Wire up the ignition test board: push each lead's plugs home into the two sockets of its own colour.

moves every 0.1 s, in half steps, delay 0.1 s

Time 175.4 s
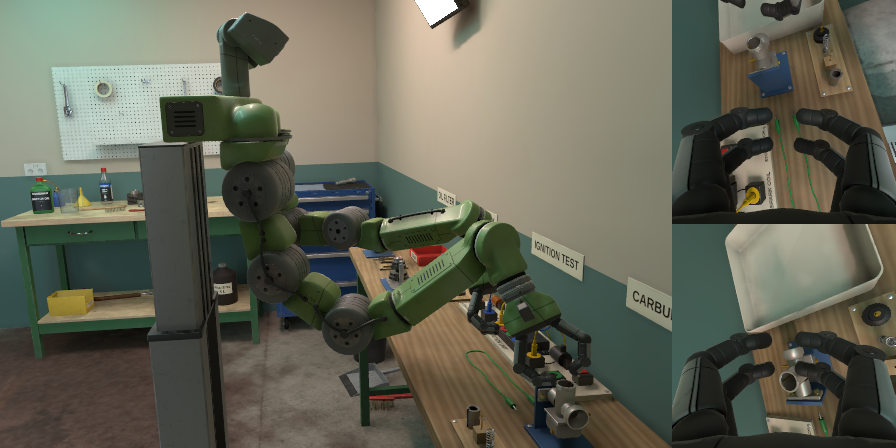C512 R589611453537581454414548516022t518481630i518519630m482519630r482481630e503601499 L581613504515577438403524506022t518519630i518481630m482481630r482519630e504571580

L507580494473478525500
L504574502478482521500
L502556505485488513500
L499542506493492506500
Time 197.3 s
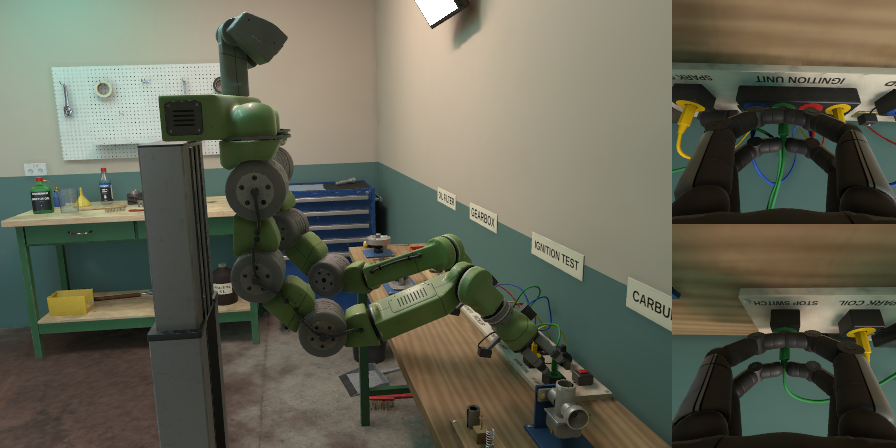C512 R607634513570572502493504600000t518497630i518506630m482509630r482491630e489608510 L602633568565576505492501600000t518504631i518495631m482491630r482509631e492605592

R499520502 L498524504
R500522500 L499524502
R499526502 L497528503
R497530501 L498530504
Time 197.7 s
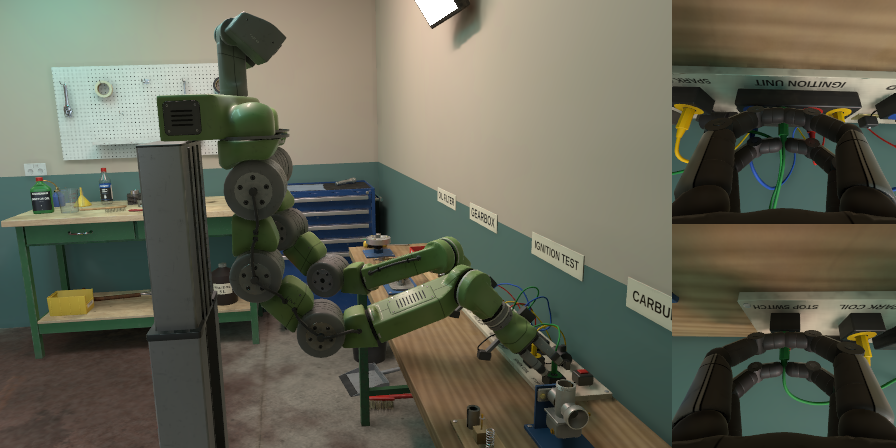C512 R607635513570571502493504600000t518497630i518506630m482509629r482491630e488608510 L602634568566575505492501600000t518504631i518495631m482491630r482509630e492605592

L498530504m500535466
R500528500 Lm500531471r500469470
hold
hold
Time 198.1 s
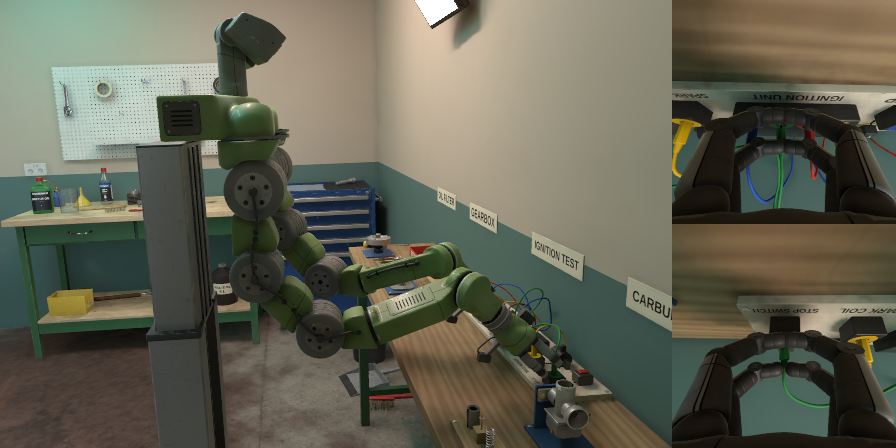C512 R607636513570571502493504600000t518497630i518506630m482509629r482491630e488608510 L601638568564576505492500600000t518504631i518495631m482495628r482505628e491606592

hold
R497526501
R497530501 L510500502
R497532501
R498530499
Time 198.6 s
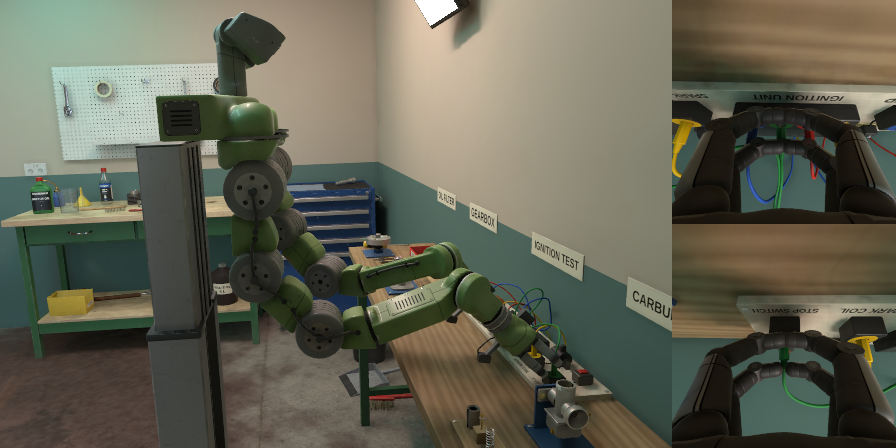C512 R607636513571570502493504600000t518497630i518506630m482509629r482490630e488608510 L601638568564576505492500600000t518504631i518495631m482494628r482505628e491606592

R498522499 L511496500
R500512500m500466468 L511492500
R500506500 L511486500
R500502500 L511482500
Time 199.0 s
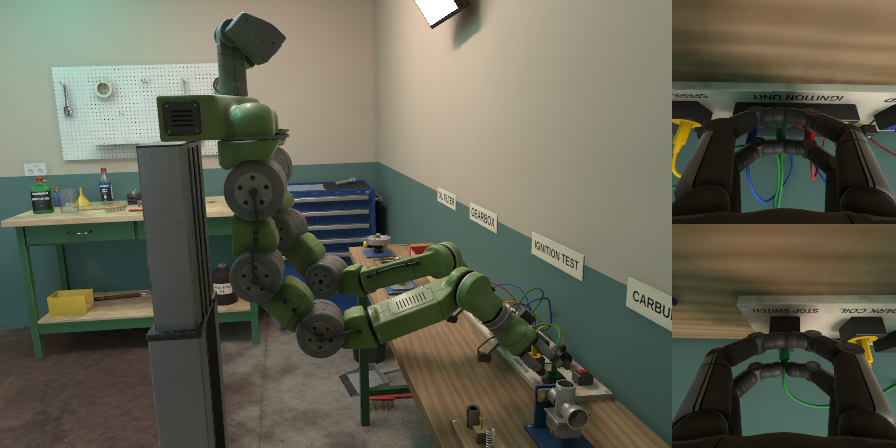C512 R607636513570572502493504600000t518497630i518506630m482509629r482491630e489608510 L601637568564577505492500600000t518504631i518495631m482495628r482505628e491606592

R500498500 L511482500
R502494501 L507488499
L504490500
L504494500500500500500
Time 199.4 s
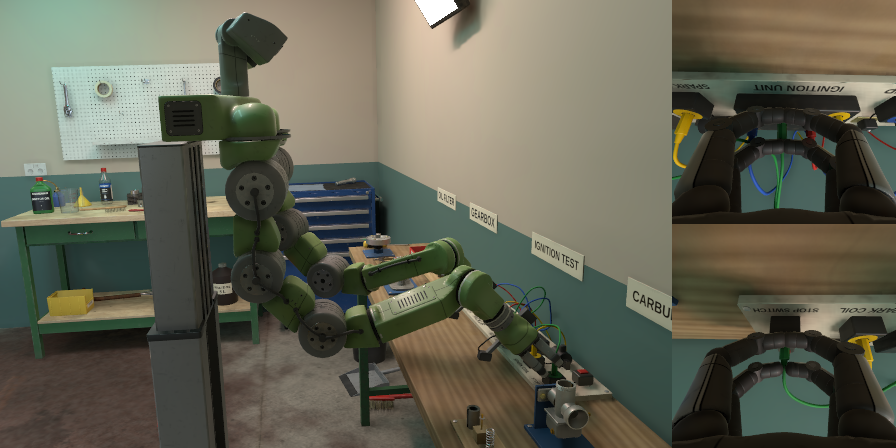C512 R607636513569573502493504600000t518497630i518506630m482509630r482491630e489608510 L602635568564577505492500600000t518504631i518495631m482495628r482505628e492605592

L504496502
Rm500466467
hold
hold
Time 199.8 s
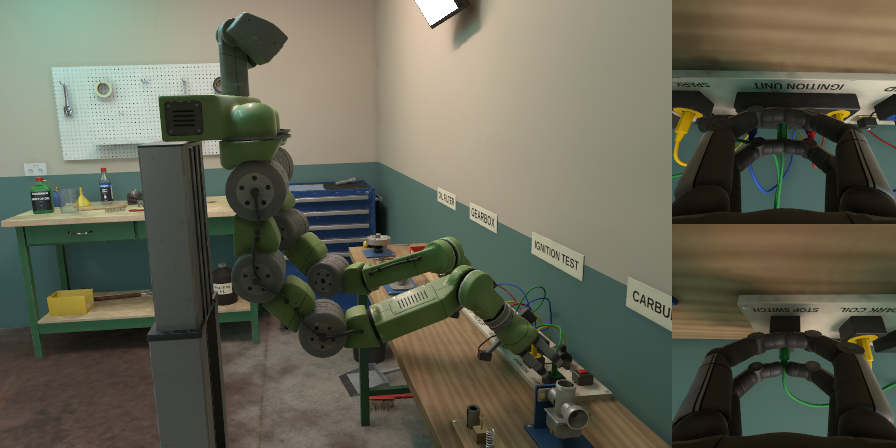C512 R607635513569572502493504600000t518497630i518506630m482509630r482491631e489608510 L602635568564576505492500600000t518504631i518495631m482495628r482505628e492605592

hold
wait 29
L499500502
hold
hold
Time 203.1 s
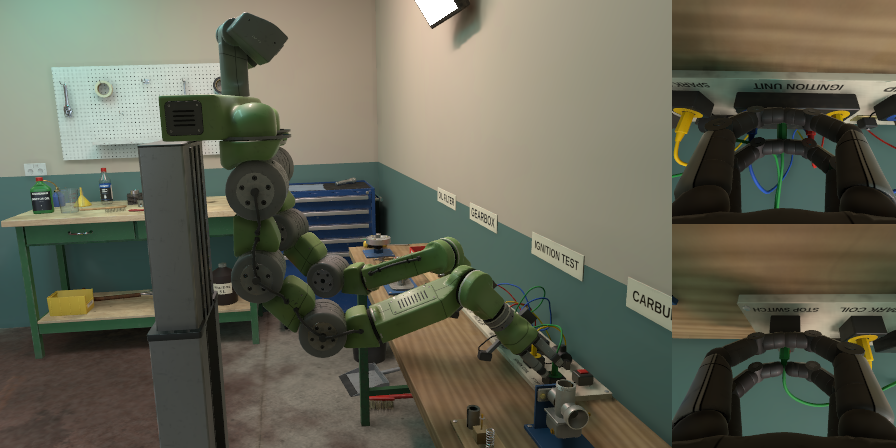C512 R607635513569572502493504600000t518497630i518506630m482509630r482491631e489608510 L602635568564576505492500600000t518504631i518495631m482495628r482505628e491605592

L500498500
hold
L499498502
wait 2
Lt500475476m500531470
Lt500476477i500535464m500530472r500470471
Lt500485486i500525478m500521484r500479483
Lt500501496i500505494m500503497r500497497
Lt500510500i500491499m500492502r500509502
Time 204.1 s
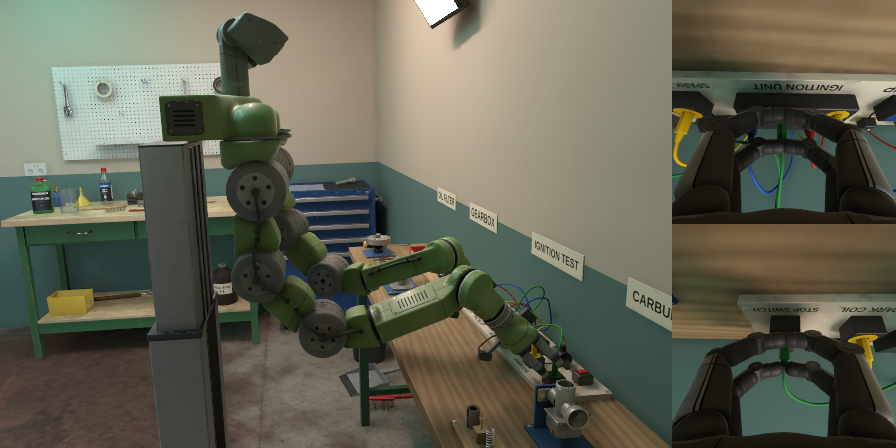C512 R607635513569572502493504600000t518497630i518506630m482509630r482491631e489608510 L602635568564576505492500600000t518504631i518495631m482495628r482505628e491606592

Lt500509500i500490500m500491502
Lm500492503
Lm500493503
Lm500493504
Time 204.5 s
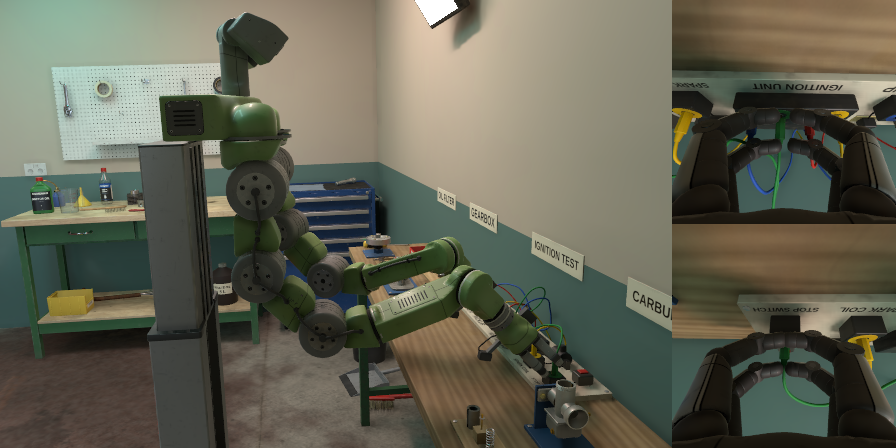C512 R607635513569572502493504600000t518497630i518506630m482509630r482491631e489608510 L602635568564576505492500600010t518513630i518487630m482490628r482513630e491606592

Lm500493504
Lm500493504
Lm500493504
hold
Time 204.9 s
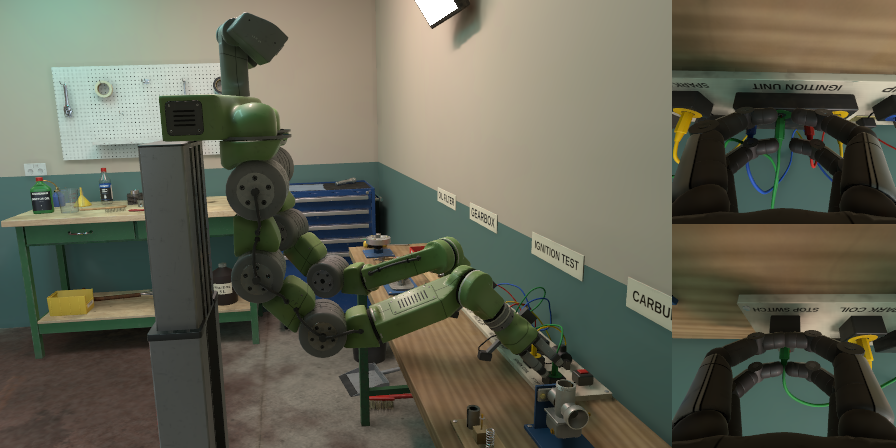C512 R607635513569572502493504600000t518497630i518506630m482509630r482491631e489608510 L601635568564576505492500600013t518514630i518486630m482486630r482514630e491606592

Lm500496502
hold
Lm500497501
Lm500498500
L503498497
L506496496m500499500
L507494494
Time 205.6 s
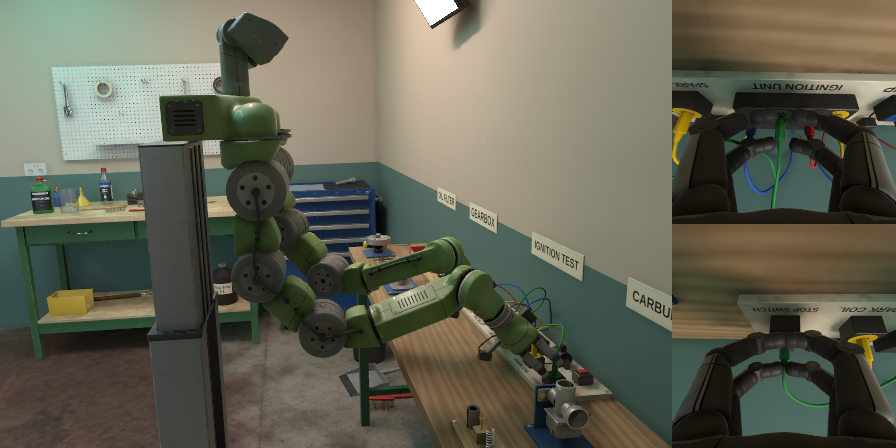C512 R607635513569572502493504600000t518497630i518506630m482509630r482491631e489608510 L602635568564577505492500600013t518514630i518486630m482484631r482514630e492605592

L509494495m500499501
Rr500535465
L506494496
hold
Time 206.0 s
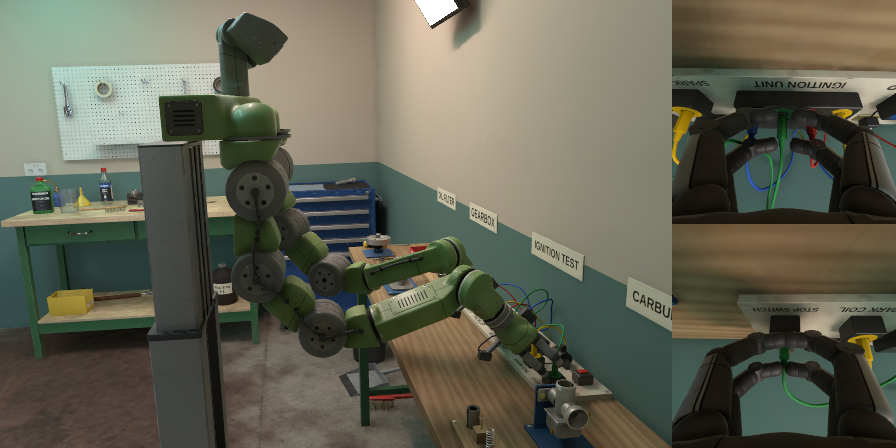C512 R607635513569572502493504600000t518497630i518506630m482509630r482491631e489608510 L603635568564577505492500600013t518514630i518486630m482486630r482515630e493605592

Rm500466466r500535464
hold
Lr500499500
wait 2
Lt500496500i500504500m500502501r500496500
Lt500495500i500505500m500504500r500495500
Lm500505500
Lt500496500i500505500m500505500r500499499
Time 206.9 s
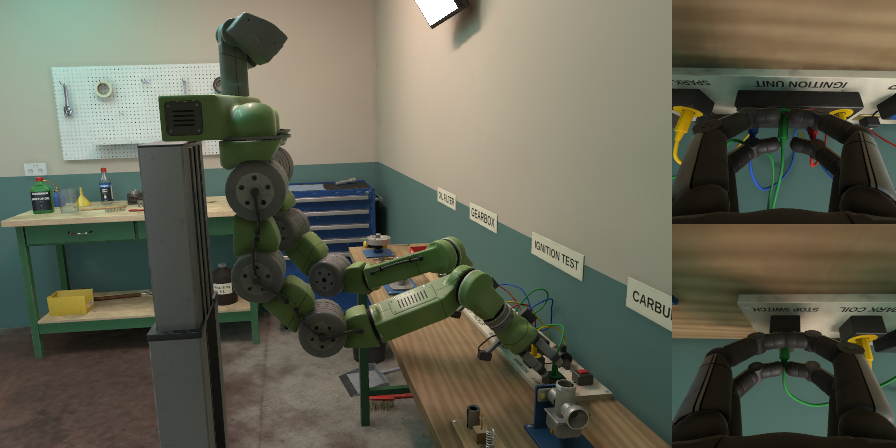C512 R607635513569572502493504600000t518497630i518506630m482509630r482491631e489608510 L603634567564576505492500600004t518510630i518490630m482489631r482515632e493605592

Lt500497500i500505500m500505500
L506496501t500497500i500505500m500499500r500499499
Lt500497500i500505500m500499500
Lt500496500i500505500m500498500r500499499
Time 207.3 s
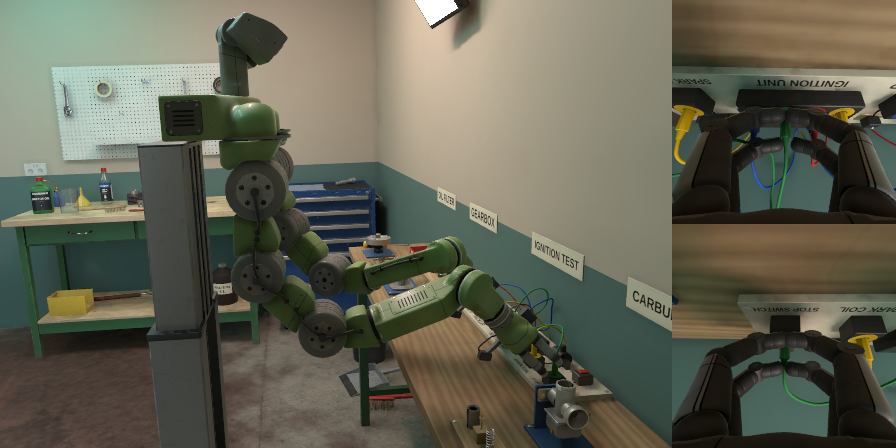C512 R607635513569572502493504600000t518497630i518506630m482509630r482491631e489608510 L603634567564576505492500600000t518507631i518494631m482491630r482516631e493605592

Lt500496500i500506500
Lt500495500i500506499
Lt500494499
Lt500497497i500506496m500502500r500497499
Lt500490491i500518487m500513493r500485493
Lt500481482i500530473m500525481r500473481
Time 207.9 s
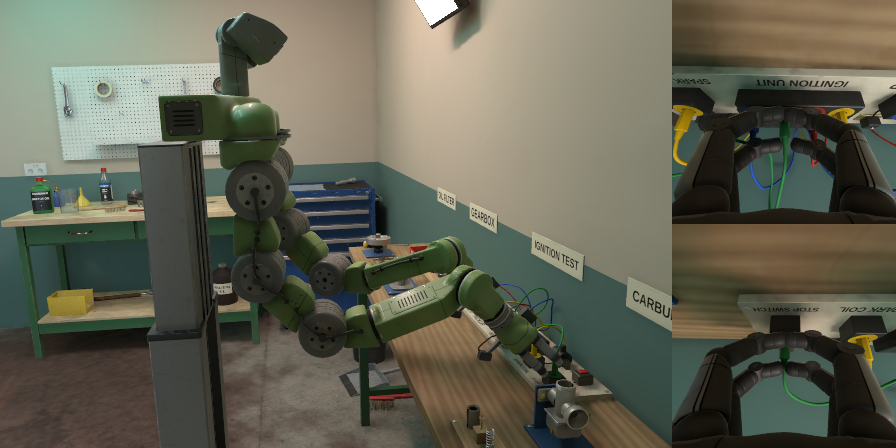C512 R607635513569572502493504600000t518497630i518506630m482509630r482491631e489608510 L603634567564576505492500600000t518505633i518494634m482491630r482515630e493605592

Lt500474475i500537459m500531469r500466469
Lt500474475i500537459m500531469r500466468
Li500536460m500531470
Lm500530471r500465469
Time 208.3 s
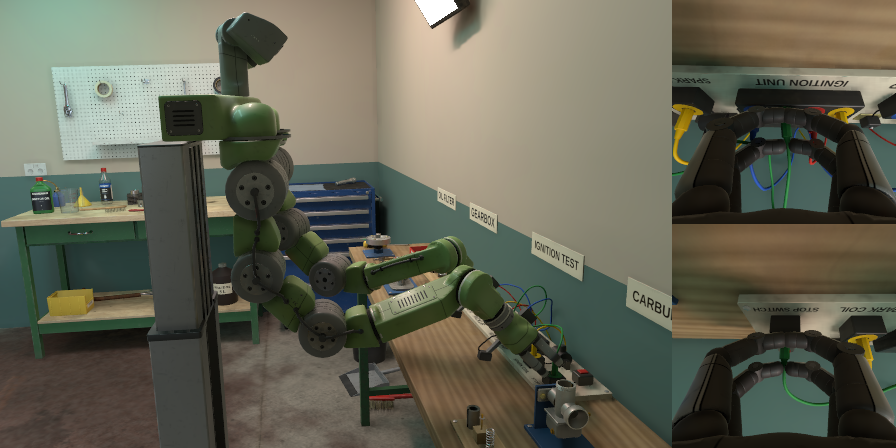C512 R607635513569572502493504600000t518497630i518506630m482509630r482491631e489608510 L603634567564576505492500600000t518504631i518495631m482495628r482513629e493605592

Lt500475476
L499500502
hold
hold
hold
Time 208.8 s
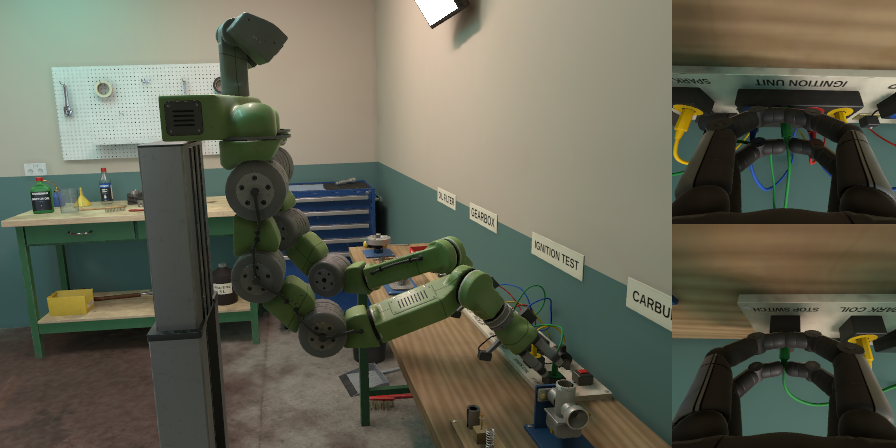C512 R607635513569572502493504600000t518497630i518506630m482509630r482491631e489608510 L603634567564576505492500600000t518504631i518496631m482495628r482513630e493605592

L499498502500500500500
hold
Lr500466468
hold
L499498502
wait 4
Lt500478479i500533466m500528475r500468472
Lt500491490i500518484m500514490r500480487
Lt500505498i500497497m500497500r500496498
Lt500510500i500490499m500491502r500502500
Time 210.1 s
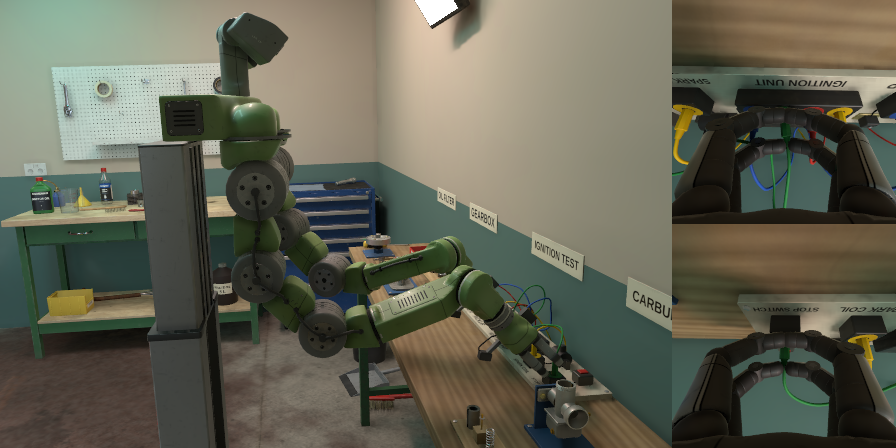C512 R607635513569572502493504600000t518497630i518506630m482509630r482491631e489608510 L603634568564576505492500600000t518506629i518496630m482495628r482512630e492605592

Lm500489503
Lm500489503r500504501
L498498499m500490503
hold
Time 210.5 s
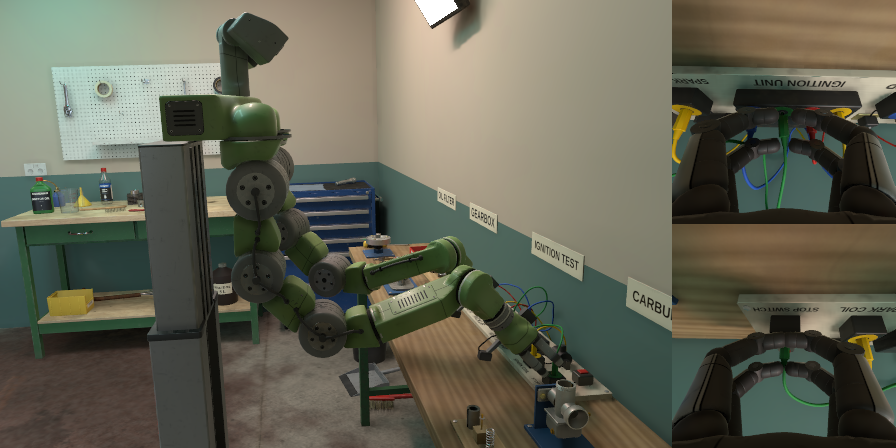C512 R607635513569572502493504600000t518497630i518506630m482509630r482491631e489608510 L603634568564576506492500600012t518514630i518486630m482488629r482514630e492605592

Lm500492502r500503501
Lm500492502
L501498498m500493503r500502502
L502498496
hold
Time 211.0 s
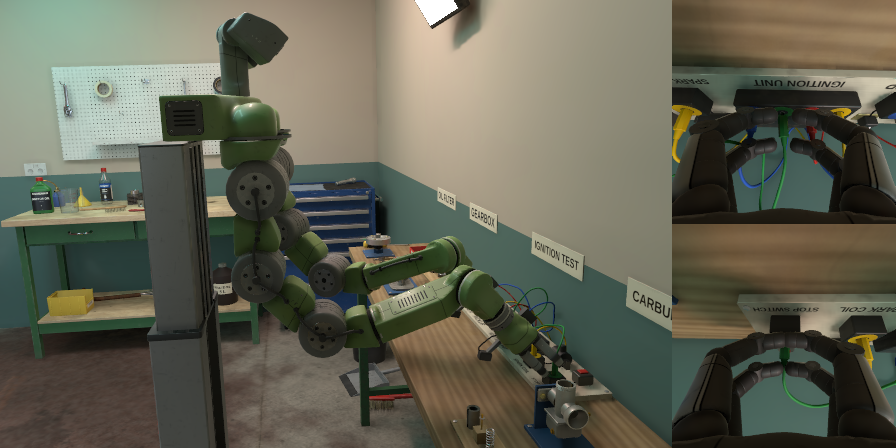C512 R607635513569572502493504600000t518497630i518506630m482509630r482491631e489608510 L603634568564576505492500600013t518515631i518486630m482485630r482515631e492605592

L502498496
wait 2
Lm500495503r500501500
Lt500495500i500504500m500502501r500495499
Li500505500m500504500r500494499
Lt500495500m500505500
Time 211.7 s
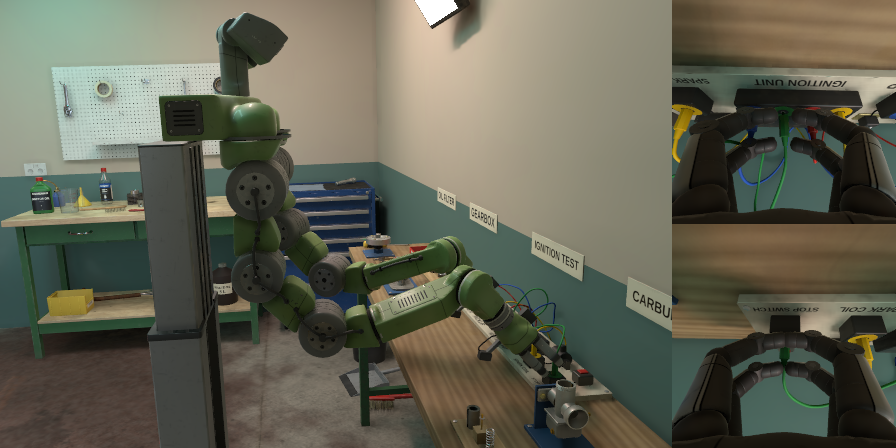C512 R607635513569572502493504600000t518497630i518506630m482509630r482491631e489608510 L603634568565576505492500600009t518512631i518487630m482487631r482514631e492605592

Lt500496500i500505500m500505500r500494499
Lt500497500i500505500m500504500r500494499
Lt500497500i500505500m500505500r500494499
Lt500496500i500505500m500505500r500499499
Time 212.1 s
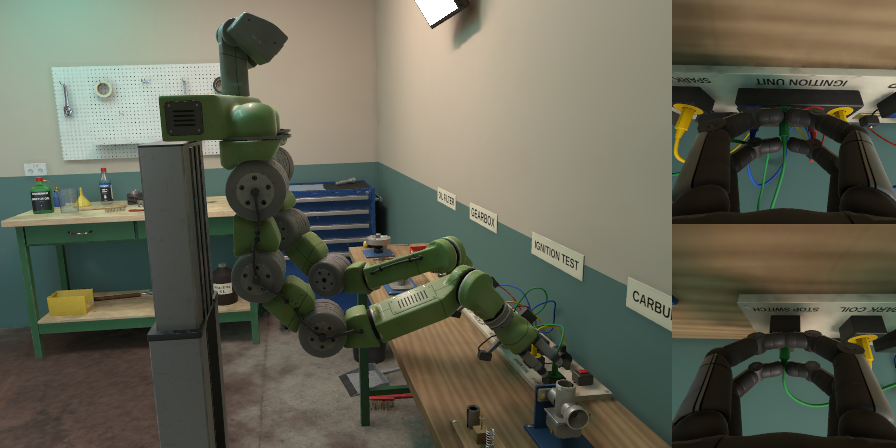C512 R607635513569572502493504600000t518497630i518506630m482509630r482491631e489608510 L603634567565576505492500600000t518508631i518492630m482491630r482511631e493605592

Lt500496500i500505500m500500499
Lt500495500i500506500m500499500r500499499
Lt500494499i500506499
Lt500497497i500505496m500503499r500497498
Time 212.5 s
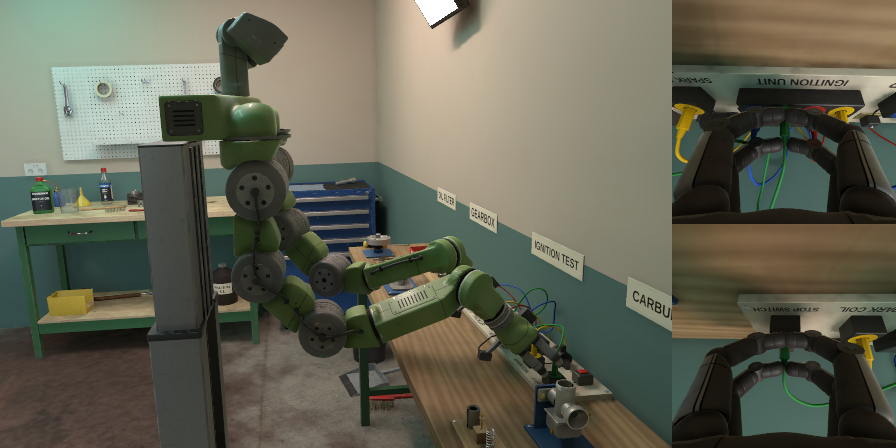C512 R607635513569572502493504600000t518497630i518506630m482509630r482491631e489608510 L603634567565576505492500600000t518506632i518494633m482492630r482511631e493605592

Lt500489491i500518487m500515491r500484491
Lt500480482i500529473m500527479r500473479
Lt500474474i500536459m500535464r500464464
hold
Lt500475476i500536461m500535464
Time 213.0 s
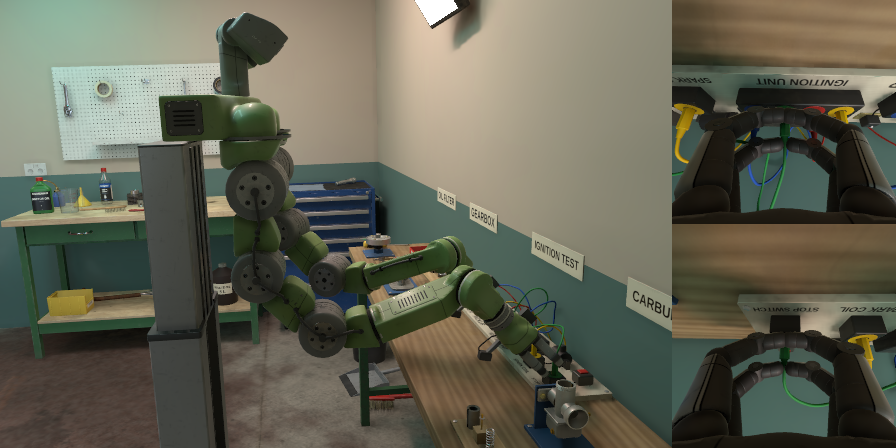C512 R607635513569572502493504600000t518497630i518506630m482509630r482491631e489608510 L603634567565576505492500600000t518504631i518495631m482492631r482511631e493605592

Li500536462
L499500502
L497500503
L496500505
hold
Lm500534465
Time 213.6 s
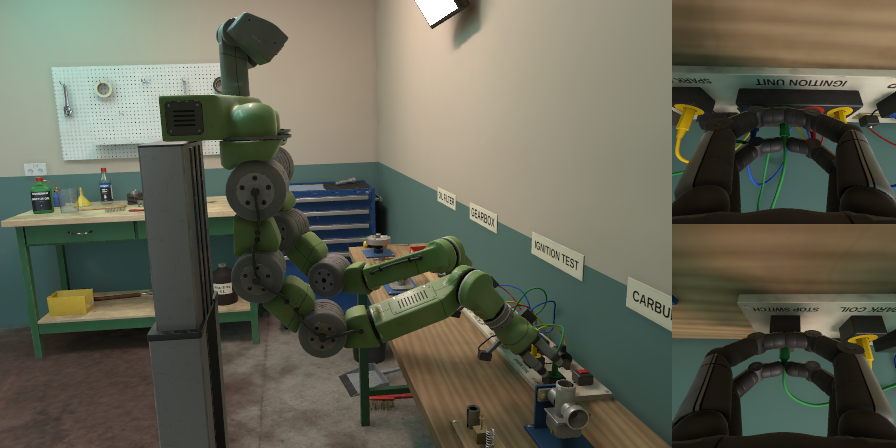C512 R607635513569572502493504600000t518497630i518506630m482509630r482491631e489608510 L602634568565576505492500600000t518504631i518495631m482493630r482510631e492605592

hold
L499500502499500502500
hold
hold
L499506502
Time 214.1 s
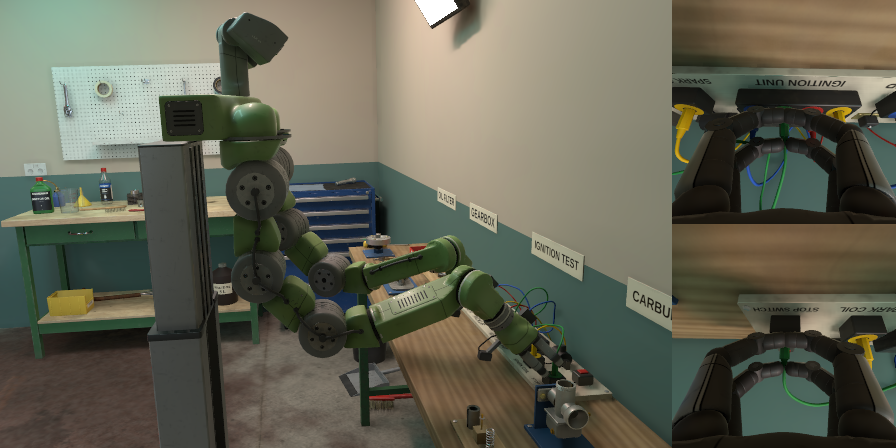C512 R607635513569572502493504600000t518497630i518506630m482509630r482491631e489608510 L602634568564577505492500600000t518504631i518495631m482493630r482510631e492605592

L499510502
L498516504
L498520504
L498526504
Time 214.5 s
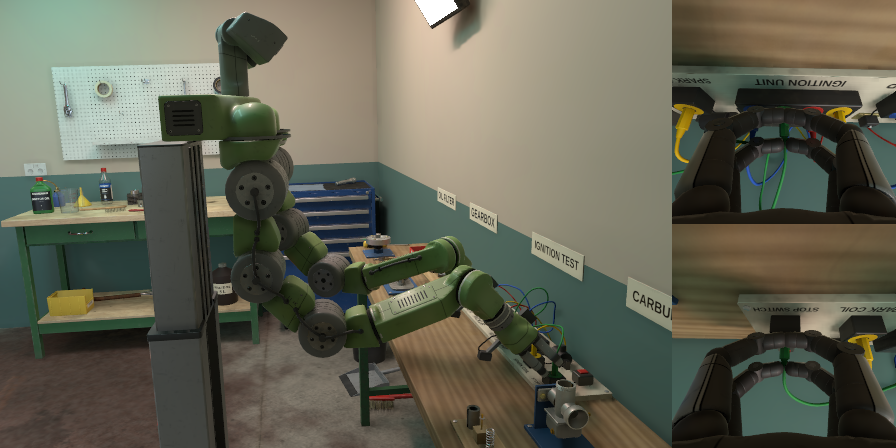C512 R607635513569572502493504600000t518497630i518506630m482509630r482491631e489608510 L602634568565576505492500600000t518504631i518495631m482493630r482510631e492605592

L496530505
L496534505r500464465
Ri500465464m500467468 L498538505m500534466
Rt500525477i500464463m500470471r500532467
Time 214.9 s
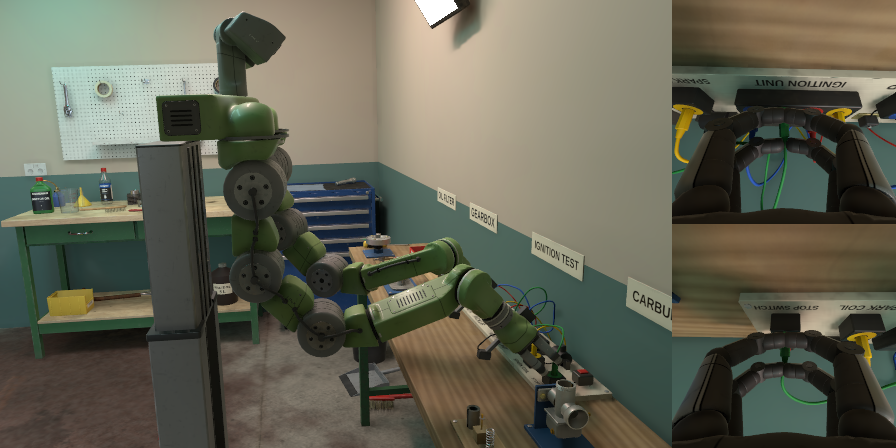C512 R607635513569572502493504600000t518497630i518506630m482505628r482494630e489608510 L602634568566575505492500600000t518504631i518495631m482493629r482510630e492605592

L496538505
hold
hold
Rt500525476 L498540504
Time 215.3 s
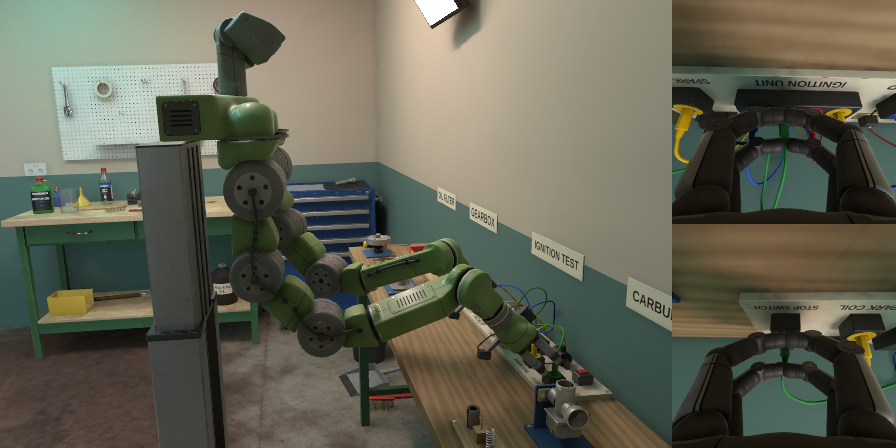C512 R607635513569572502493504600000t518497630i518506631m482505628r482494630e489608510 L602634568567574505492500600000t518504631i518495631m482493629r482510630e491606592

L498544504
L496546505m500534467
Rm500470470 L496548505
hold
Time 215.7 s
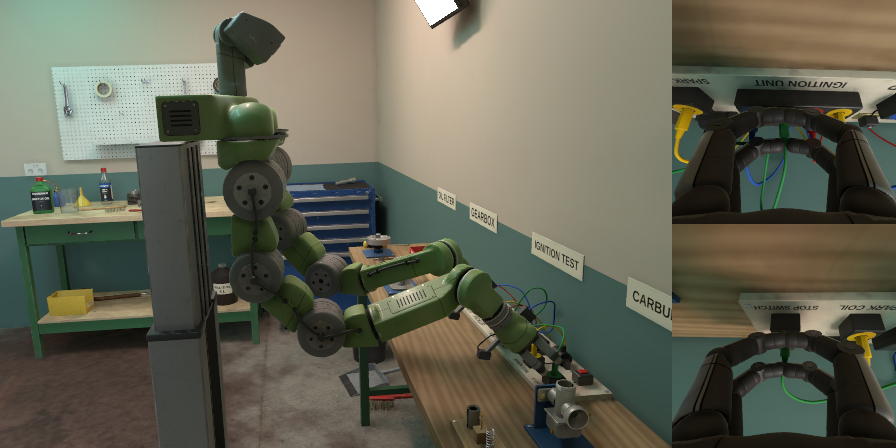C512 R607634513569572502493504600000t518497630i518506631m482505628r482494630e489608510 L602634568567574505492501600000t518504631i518495631m482493629r482510630e491606592

L496548505r500464466
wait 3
L496552505
L496554505
L496558505
L496560505
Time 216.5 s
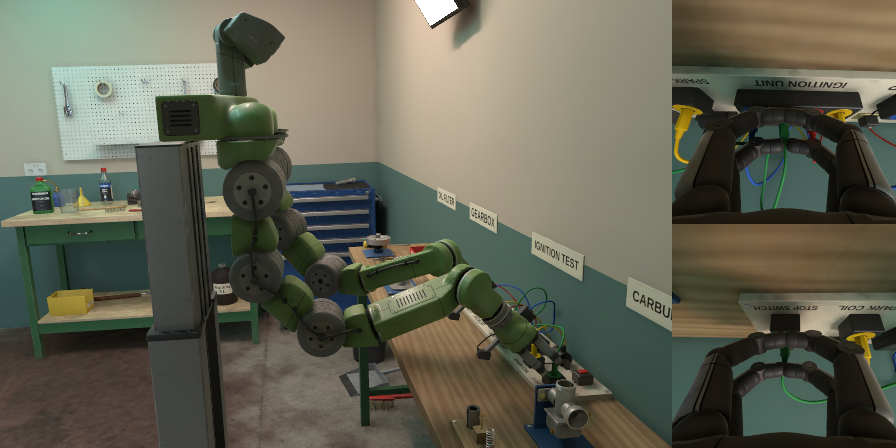C512 R606635513569572502493504600000t518497630i518506631m482505628r482494630e489608510 L602634568568573505492501600000t518504631i518495631m482493629r482510630e491606592

hold
Lm500534470
Lr500468471
hold
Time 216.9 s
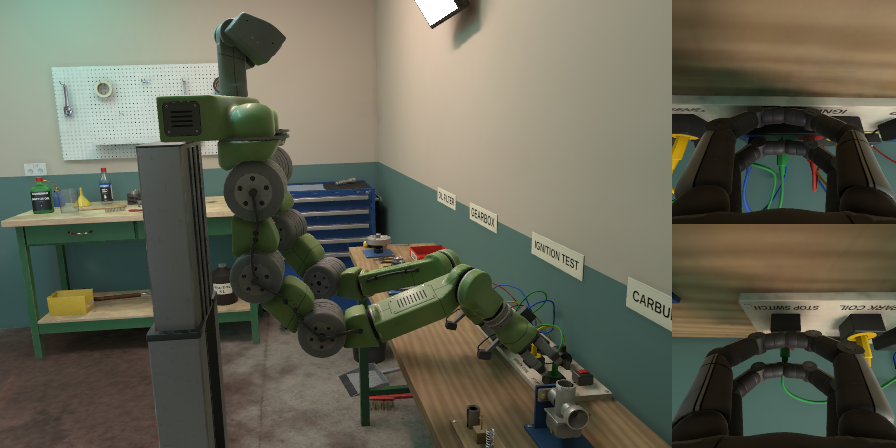C512 R607635513569572502493504600000t518497630i518506631m482505628r482494630e489608510 L600642568565576505492499600000t518504631i518495631m482496627r482506627e490607593

L511500505t500476476i500534463m500531471r500469471
L511498505t500479480i500530469m500527477r500473477
L512490503t500483484i500526475m500523482r500477482
L512478503t500487487i500521480m500518486r500482486
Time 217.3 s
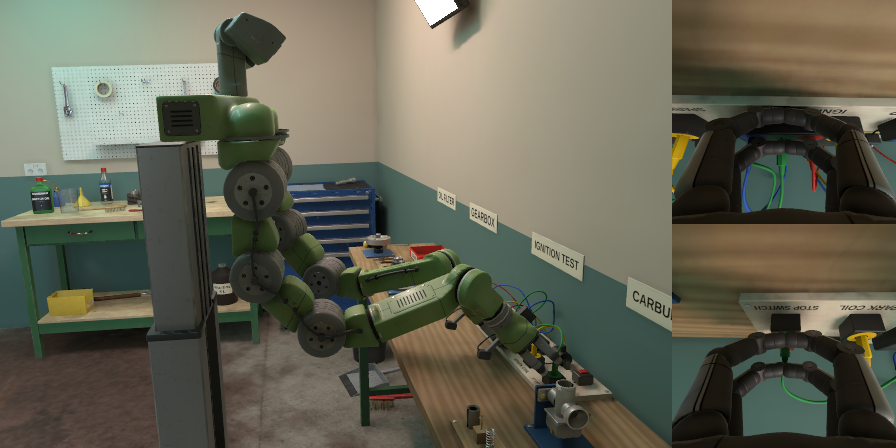C512 R607635513569572502493504600000t518497630i518506631m482505628r482494630e489608510 L600642568564576505493500600000t518504631i518495631m482496627r482506628e490607593

L514466502t500491491i500516486m500513491r500487491
L515466500t500495494i500510491m500508495r500493495
L513472499t500499498i500503497m500502499r500499499
L513480501t500495496i500511494m500506497r500494497
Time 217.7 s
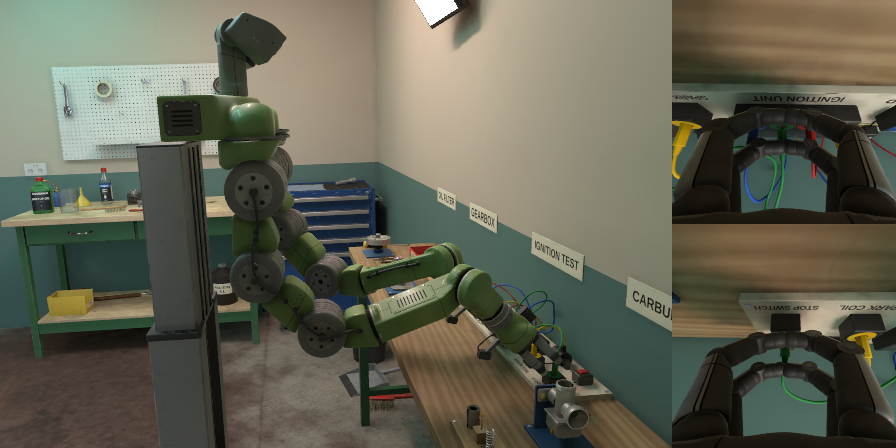C512 R607635513569572502493504600000t518497630i518506631m482505628r482494630e489608510 L601637568564577505492500600000t518506629i518495629m482496627r482507627e491606592

L508490501t500484488i500524481m500520485r500480485
Lt500476479i500533466m500529473r500469472
Lt500476479i500533466m500530472r500469472
Lt500476479i500534466
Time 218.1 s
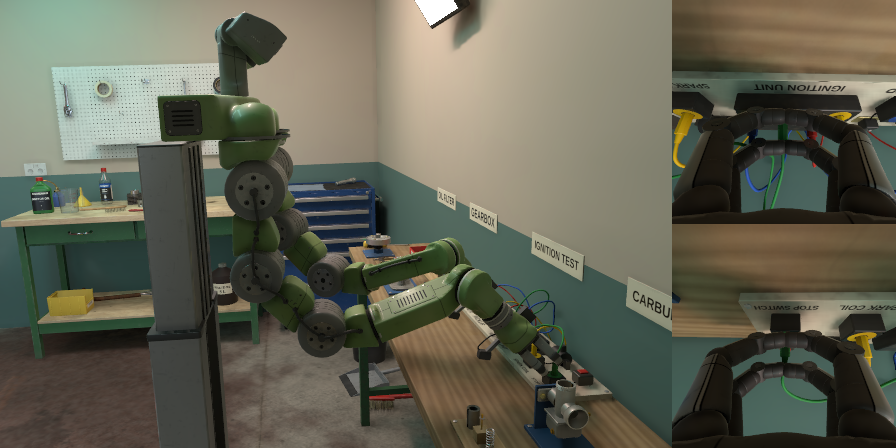C512 R607635513569572502493504600000t518497630i518506631m482505628r482494630e489608510 L602635568564577505492500600000t518504629i518495629m482496627r482507627e492605592

hold
Li500535465r500469472
Lt500476478m500531471
hold
Li500535464
Lt500475478i500536464r500468471
hold
Lt500475477i500536463
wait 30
R500500500 L500500500
hold
Lm500531470r500468470
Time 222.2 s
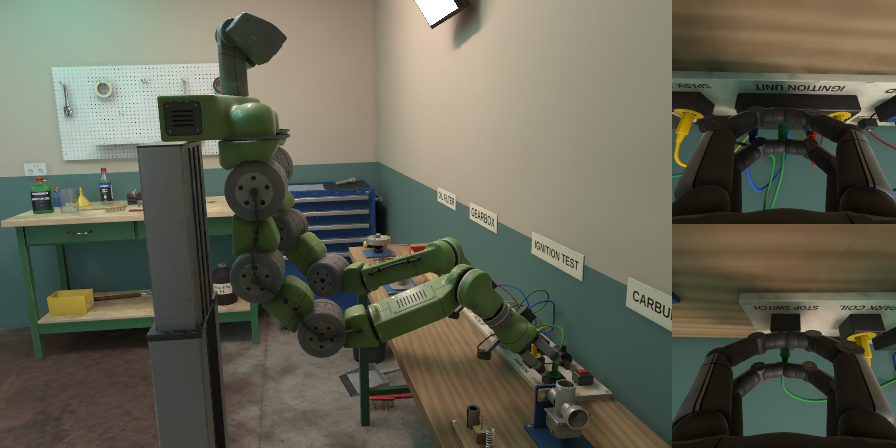C512 R607635513569572502493504600000t518497630i518506631m482505628r482494630e489608510 L602635568564576505492500600000t518504630i518495631m482496628r482507628e492605592

R501500503
hold
R499498502 L499500502
hold
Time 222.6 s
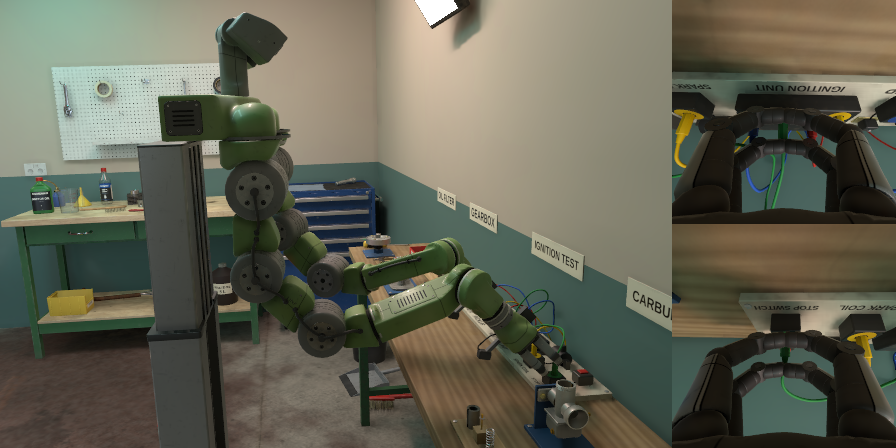C512 R607635513569572502493504600000t518497630i518506631m482505628r482494630e489608510 L601635568564577505492500600000t518504630i518495631m482496628r482506628e492605592

R500500500
L500498500
Rr500532467
Rt500520481i500468470m500474477r500528474 L502498501t500480481i500531470m500527476r500473476
Rt500505493i500486488m500490492r500512490 L506496501t500495493i500513488m500510492r500489491
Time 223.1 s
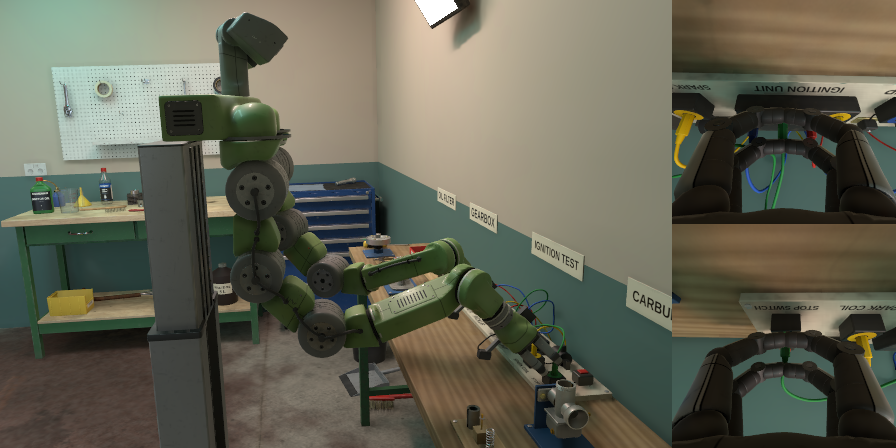C512 R607635513569572502493504600000t518497630i518506631m482505628r482494630e488608510 L601635568564577505492500600000t518504630i518495631m482496628r482506628e492605592

Rt500488500i500507498m500509501r500492499 Lt500511500i500492499m500490501r500508501
Rt500485500i500514500m500514502r500487500 Lt500515502i500486501m500485503r500513503
R499498502i500514502m500515503r500486502 Li500486502m500485504r500512503
Rm500509502r500491502 Lt500506500m500485505r500509502
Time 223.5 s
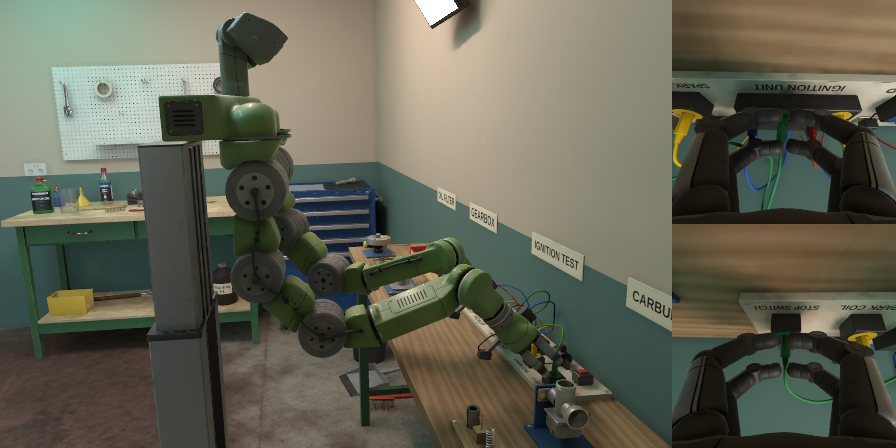C512 R607635513569572502493504600016t518483630i518515630m482516630r482484629e489608510 L602635568564577505492500600016t518517631i518485630m482488628r482515630e492605592

Rr500497501 L502498501t500502499m500488504r500506501
Lt500500499m500491503r500506502
Lm500493502
Lr500505502
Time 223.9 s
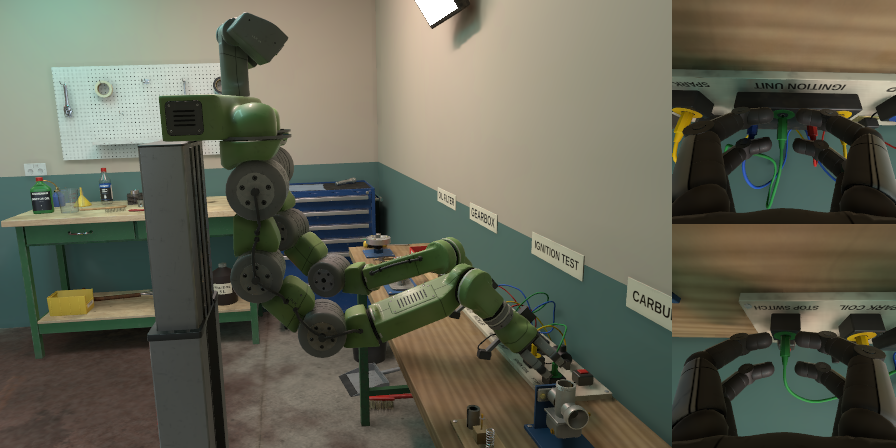C512 R607634513569572502493504600022t518481630i518519631m482519630r482481630e488608510 L602635568564577505492500600021t518519630i518481631m482478631r482519630e492605592

Lm500497501
L500498500
Lm500499501
hold
R491496500 L499498502m500500501r500503502
R482492501 Lm500500501
R473486497500490500500 Lm500500501
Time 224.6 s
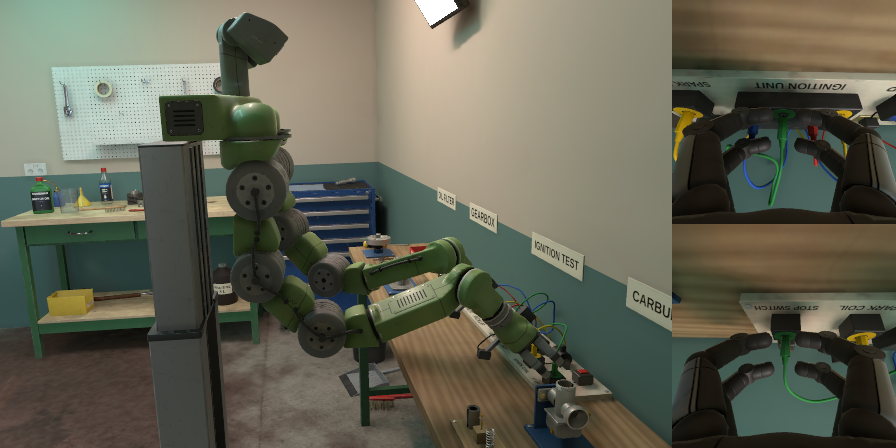C512 R606634513569572502493504600022t518481630i518519631m482519630r482481630e487608510 L602635568564577505492500600021t518519630i518481631m482478631r482520631e492605592

R468480494501476503500 Lm500501500
R469482491502464505500
R476484489503456508500 Lm500501500r500502501
R483484488501458507500 Lm500501500
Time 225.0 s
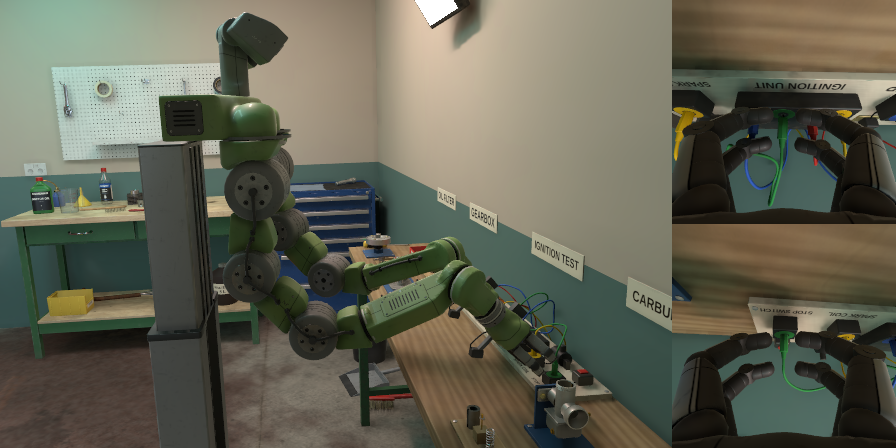C512 R599631512566574516473503596022t518481630i518519631m482519630r482481630e486607507 L602635568564577505492500600021t518519630i518481631m482479631r482520631e492605592

R486486487501466507500 Lm500501500
R489486486502476505500 Lm500501499r500501501
R490490487500486504500 Lm500501499
R492492492499492502500 Lm500501499
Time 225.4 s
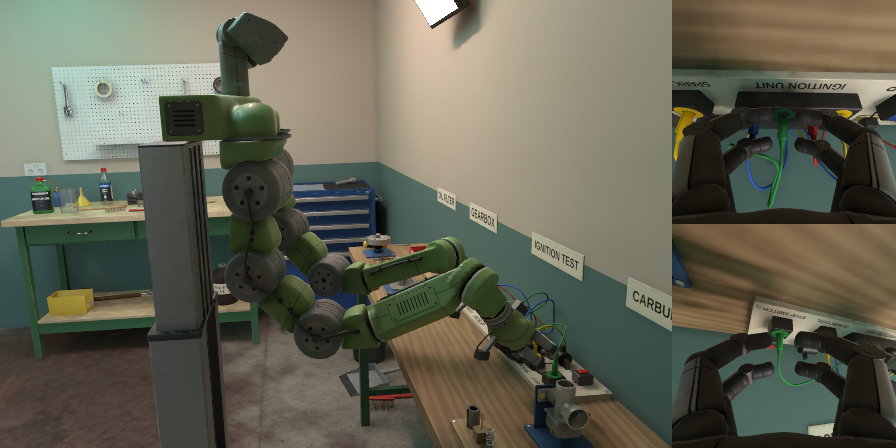C512 R597628509557576531452500588022t518481630i518519631m482519630r482481630e489605503 L602635568564577505492500600021t518519630i518481631m482480631r482520631e492605592

Lm500501500
hold
Lr500501500
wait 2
Lr500500501
R497498501
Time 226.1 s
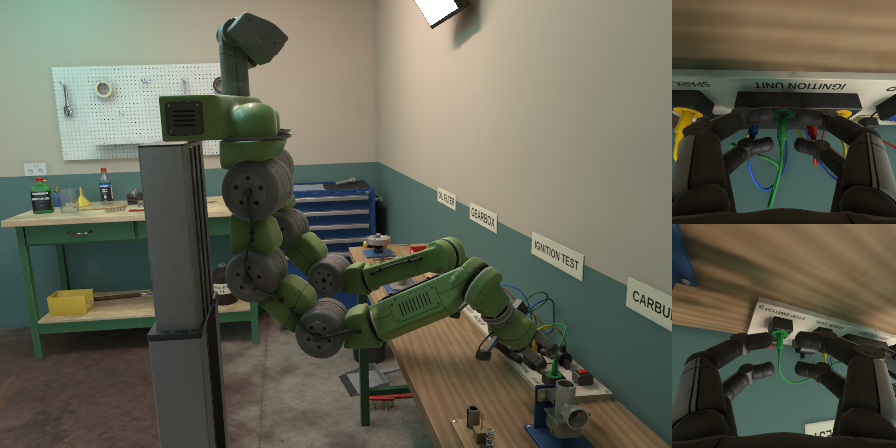C512 R596628508556576532450500587022t518481630i518519631m482519630r482481630e490605503 L602635568564577505492500600021t518519630i518481631m482481631r482519631e492605592

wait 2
L502498501t500499500i500501500m500502500r500499500
L504496500t500495500i500505500m500505500r500494499
Lm500505500
Lt500496500i500505500m500505500
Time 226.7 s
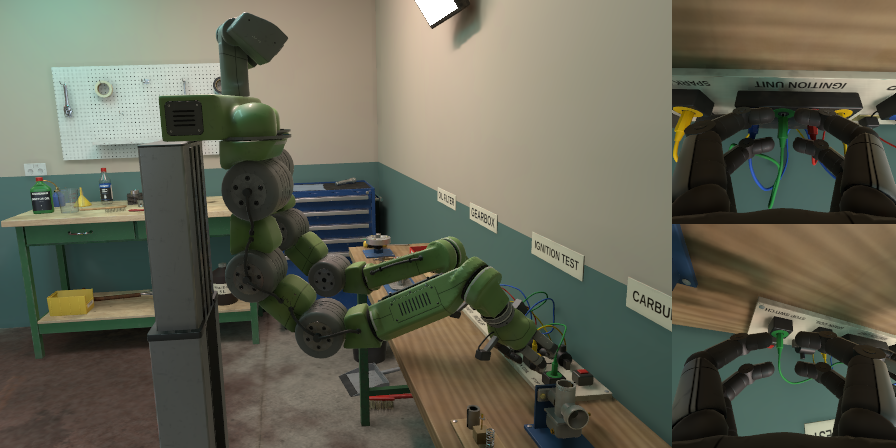C512 R596628508556577532450500587022t518481630i518519631m482519630r482481630e489605503 L602634567564577505492500600014t518515630i518485631m482483631r482517631e492605592

L502496501t500497500i500505500m500506500r500495500
Li500505500m500506499r500494500
Lt500497500i500505500m500506499
Lt500497500i500505500m500507499r500499499
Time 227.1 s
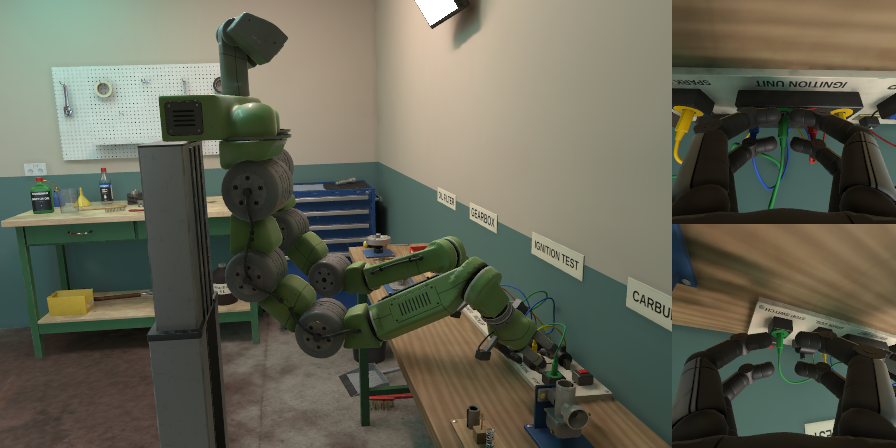C512 R596628508556576532450500587022t518481630i518519631m482519630r482481630e489605503 L603634567564577505492500600006t518512631i518490631m482486632r482514632e493605592

Lt500496500i500505500
Li500505500m500506499
Lt500496500i500505500m500507499
Lt500496500i500506500m500501499
